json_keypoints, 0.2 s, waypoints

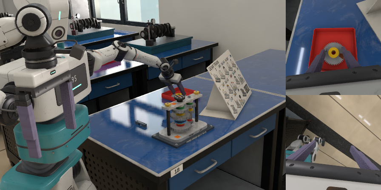R 333 -385 397, 0 0 -100, 0 -100 0, 128. L 281 909 35, 18 54 -82, 95 -32 0, 62. Base. Camera 769 -944 731, -34 88 -34, 94 34 -6
{"right": {"points": [332.6, -384.5, 517.3, 332.7, -310.5, 397.3, 332.5, -458.5, 397.3]}, "left": {"points": [259.1, 844.6, 134.0, 319.6, 896.0, 35.2, 242.4, 922.3, 35.3]}, "base": [0.0, 0.0, 0.000]}

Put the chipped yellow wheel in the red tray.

{"right": {"points": [332.6, -384.5, 517.5, 332.7, -310.5, 397.5, 332.5, -458.5, 397.5]}, "left": {"points": [259.1, 844.4, 137.3, 319.6, 896.0, 38.5, 242.4, 922.3, 38.7]}, "base": [-0.2, 0.0, 0.000]}
